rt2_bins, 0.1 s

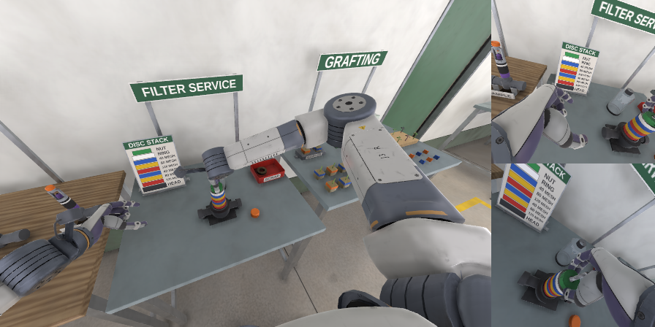R 559 -64 178, 0 1 -100, 99 -11 -1, 35, tips 14 22 124, 24 72 125, 6 72 125, -10 43 56, -22 42 51. L 515 193 192, 26 -72 -64, -94 -33 -1, 49, tips 15 -3 124, 15 -90 126, 6 -43 74, -10 -40 66, -21 -39 60. Base. Camera 129 -28 650, 71 -26 -65, -34 -94 0

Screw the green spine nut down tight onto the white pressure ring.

0 128 128 128 127 128 97 202 128 128 128 128 128 128 128 128 128 128 128 128 128 128 128 128 128 128 128 128 128 126 128 128 128 128 128 128 128 128 128 128 128 128 128 128 128 128 128 128
